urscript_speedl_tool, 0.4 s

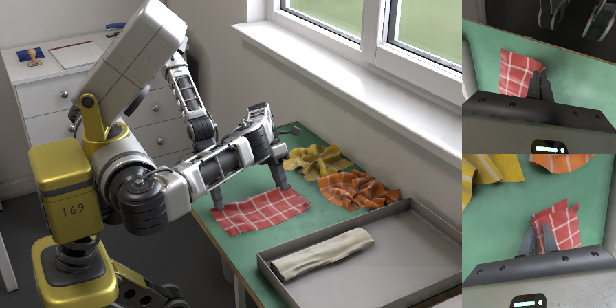R 101 853 1276, 26 90 -34, 39 -42 -82, 17. L -75 852 1192, 18 91 -38, -39 42 82, 2. Base. Camera 875, -3 50 86, 100 5 0

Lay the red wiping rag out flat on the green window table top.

speedl(in_tool([0.003, -0.004, -0.029, 0.00, 0.00, 0.00]), a=5) # right
rq_move(212) # right
speedl(in_tool([0.000, 0.000, 0.000, 0.00, 0.00, 0.00]), a=5) # left
rq_move(255) # left
set_base([0.000, 0.000, 0.000])
